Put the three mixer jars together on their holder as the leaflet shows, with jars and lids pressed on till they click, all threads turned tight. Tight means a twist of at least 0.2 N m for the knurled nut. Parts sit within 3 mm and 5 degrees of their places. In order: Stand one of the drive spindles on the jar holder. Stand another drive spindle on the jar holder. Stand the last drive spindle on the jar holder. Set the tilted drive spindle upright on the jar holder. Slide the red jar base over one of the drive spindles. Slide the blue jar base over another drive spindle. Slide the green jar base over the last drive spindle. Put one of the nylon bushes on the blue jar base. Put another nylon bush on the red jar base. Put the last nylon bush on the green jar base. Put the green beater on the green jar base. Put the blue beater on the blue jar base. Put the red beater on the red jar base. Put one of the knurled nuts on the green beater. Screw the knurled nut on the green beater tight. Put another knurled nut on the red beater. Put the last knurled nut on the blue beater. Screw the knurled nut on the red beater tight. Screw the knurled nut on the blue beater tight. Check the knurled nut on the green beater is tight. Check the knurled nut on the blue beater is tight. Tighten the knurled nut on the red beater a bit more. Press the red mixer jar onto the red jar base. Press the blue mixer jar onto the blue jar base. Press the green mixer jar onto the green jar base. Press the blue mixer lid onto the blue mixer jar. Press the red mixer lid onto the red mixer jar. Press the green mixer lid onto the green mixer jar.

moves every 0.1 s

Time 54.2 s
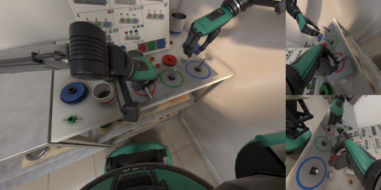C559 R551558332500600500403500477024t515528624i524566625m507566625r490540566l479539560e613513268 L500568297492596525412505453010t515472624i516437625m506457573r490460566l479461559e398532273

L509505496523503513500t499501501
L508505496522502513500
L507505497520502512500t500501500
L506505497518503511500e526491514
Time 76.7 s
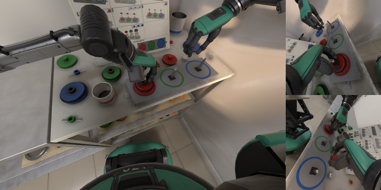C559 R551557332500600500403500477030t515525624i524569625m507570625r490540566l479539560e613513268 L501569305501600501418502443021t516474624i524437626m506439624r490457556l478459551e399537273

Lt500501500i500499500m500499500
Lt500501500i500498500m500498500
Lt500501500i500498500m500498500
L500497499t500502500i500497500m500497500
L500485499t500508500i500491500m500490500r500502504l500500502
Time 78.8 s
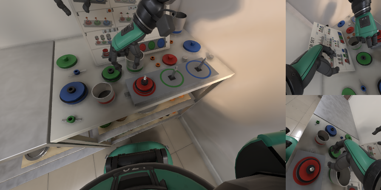C559 R482562313501600499400501492040t515520624i524574625m507574625r490540566l479539560e583498290 L445530345501600500417501444039t516480624i524427626m507426626r490459566l478460559e392522268

R438503483501504501500e446484513
R438502483500504501500e444484508
R438503483500505501500
R438504483501505501500
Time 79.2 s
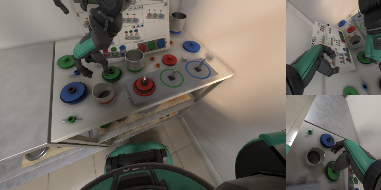C559 R456564306501600499400501498040t515520624i524574625m507574625r490540566l479539560e559492294 L444530346500600500417500444039t516480624i524427626m507426626r490459566l478460559e392522268

R439503484501505501500e440492495
R446502485e447495492
R456502488500502501500
R471508492e473510499
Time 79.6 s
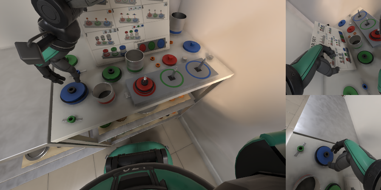C559 R435565300501600499400501502040t515520624i524574625m507574625r490540566l479539560e537491292 L444530346500600500417500444039t516480624i524427626m507426626r490459566l478460559e392522268

R484512497501501501500e486513503
R494511499e495511504
R499507500e498507503
Re502503502
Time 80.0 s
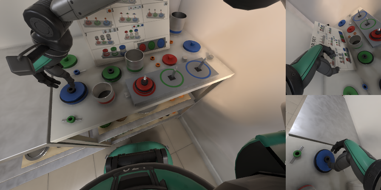C559 R429569299500600500400500503040t515520624i524574625m507574625r490540566l479539560e533495293 L444530345500600500417500444039t516480624i524427626m507426626r490459566l478460559e392521268

hold
hold
hold
R501510499e500507503
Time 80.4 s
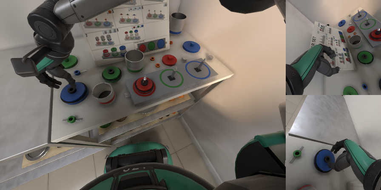C559 R429570299500600500400500503040t515520624i524574625m507574625r490540566l479539560e534496294 L444530346500600500417500444039t516480624i524427626m507426626r490459566l478460559e392522268

R503519498e501513506
R502520499e501514506
R501511500500501500500e499509504
R501507499
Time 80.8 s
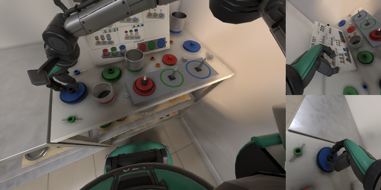C559 R430576298500600500400500503040t515520624i524574625m507574625r490540566l479539560e534500296 L444530345500600500417500444039t516480624i524427626m507426626r490459566l478460559e392522268

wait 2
Rm500499500
R500503499
R500502499t501500500
R500501499t501500501e502505502
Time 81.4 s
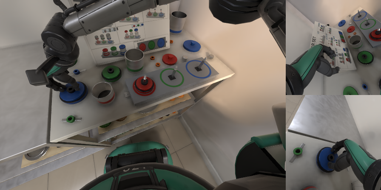C559 R430576298500600500400500504040t514520624i524574625m507574625r490540566l479539560e534500296 L444529345500600500417500444039t516480624i524427626m507426626r490459566l478460559e392521268

Rt502500501m499499501e502506503 Le500497499
hold
hold
Rm500501500
